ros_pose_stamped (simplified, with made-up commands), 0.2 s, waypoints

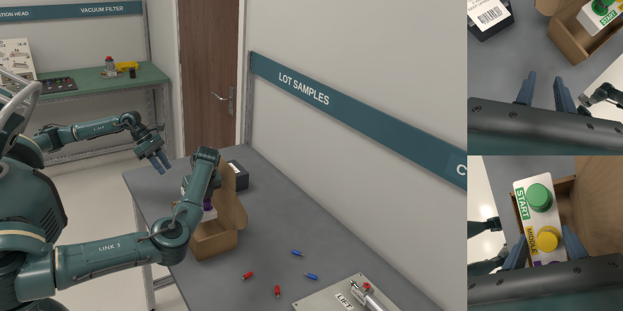R 547 66 135, -1 34 -94, 100 2 0, 54. L 508 292 139, 38 -47 -80, -77 -64 1, 30. Base. Camera 194 -849 864, 40 77 -50, 89 -45 2
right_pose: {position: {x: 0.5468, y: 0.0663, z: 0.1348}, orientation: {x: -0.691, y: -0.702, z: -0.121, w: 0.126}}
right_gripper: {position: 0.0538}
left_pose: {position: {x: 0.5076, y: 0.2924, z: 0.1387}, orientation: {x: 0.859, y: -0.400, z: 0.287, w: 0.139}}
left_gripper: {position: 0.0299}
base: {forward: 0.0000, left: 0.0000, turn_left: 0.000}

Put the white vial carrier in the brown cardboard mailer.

right_pose: {position: {x: 0.5469, y: 0.0659, z: 0.1349}, orientation: {x: -0.691, y: -0.701, z: -0.121, w: 0.126}}
right_gripper: {position: 0.0479}
left_pose: {position: {x: 0.5073, y: 0.2922, z: 0.1390}, orientation: {x: 0.859, y: -0.400, z: 0.288, w: 0.139}}
base: {forward: 0.0002, left: 0.0000, turn_left: 0.000}
